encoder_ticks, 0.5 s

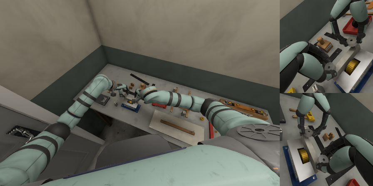R joints 34 37 -56 118 43 -90 105, 411 -62 105, 0 25 -97, 100 0 0, 17, tips 12 24 105, 18 53 106, 4 54 105. L joints 38 20 -36 88 78 -81 20, 456 6 106, -20 -16 -97, -62 79 0, 16, tips 13 -23 104, 18 -52 105, 4 -53 105. Torso joints 373. Base. Head -12 53. Camera 77 -15 644, 57 -12 -82, -20 -98 0
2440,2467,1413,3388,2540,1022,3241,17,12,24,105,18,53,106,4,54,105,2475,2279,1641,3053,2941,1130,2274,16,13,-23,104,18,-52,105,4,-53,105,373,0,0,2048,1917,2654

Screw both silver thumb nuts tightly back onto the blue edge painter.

2436,2457,1402,3372,2519,1027,3237,2,14,45,98,17,40,101,4,49,103,2463,2275,1625,3071,2875,1150,2271,2,14,-41,99,17,-42,102,4,-45,103,373,0,0,2048,1917,2654
